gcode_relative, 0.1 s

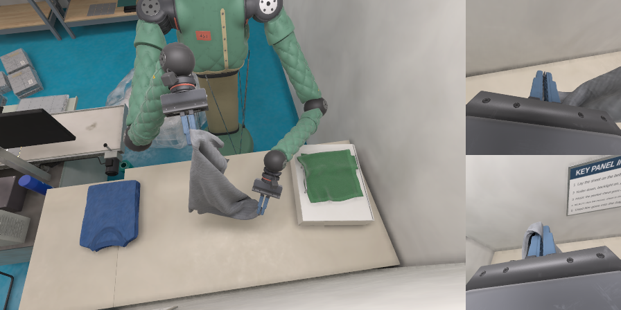R 817 -81 797, 91 8 -41, 8 -100 0, 3. L 910 112 360, 77 -36 -53, -42 -91 0, 5. Base. Camera 1139 2 1313, -46 2 -89, 11 99 -3

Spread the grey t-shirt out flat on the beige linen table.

T1 G91 G1 X2.4 Y1.8 Z4.2 A-0.1 B1.2 C0.0 S0.0
T2 G91 G1 X-4.2 Y0.3 Z-11.5 A0.3 B0.9 C-0.1 S7.0
